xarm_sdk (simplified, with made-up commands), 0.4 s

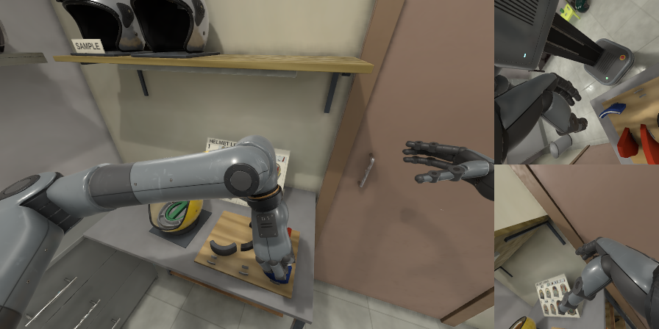R 476 -394 384, 46 86 -23, 89 -45 10, 96, tips 17 -13 122, 29 106 123, 6 107 125, -18 107 121. L 366 -73 235, 31 -40 -86, 93 -6 37, 38, tips 17 -19 123, 26 -74 125, 6 -73 124, -13 -40 66. Base. Camera 139 -2 608, 83 -2 -55, -2 -100 0
right.set_servo_cartesian([476.4, -393.5, 383.8, 156.4, -75.2, 86.0])
right.set_gripper_position(850)
right.move_thumb(16.8, -12.7, 121.9)
right.move_index(29.1, 106.0, 123.5)
right.move_middle(5.6, 107.0, 124.6)
right.move_ring(-18.0, 106.8, 121.1)
left.set_servo_cartesian([366.0, -72.9, 235.5, 157.1, 20.5, 77.6])
left.set_gripper_position(333)
left.move_thumb(16.5, -19.5, 123.0)
left.move_index(26.0, -73.6, 124.5)
left.move_middle(5.6, -73.4, 124.5)
left.move_ring(-13.1, -40.2, 66.4)
base.move(0.0, 0.0, 0.0)

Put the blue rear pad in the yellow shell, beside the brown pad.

right.set_servo_cartesian([476.6, -394.1, 383.7, 156.5, -75.2, 86.0])
left.set_servo_cartesian([386.9, -97.3, 171.8, 175.2, 7.3, 81.7])
left.move_thumb(16.6, -19.4, 123.0)
left.move_ring(-13.2, -40.2, 66.5)
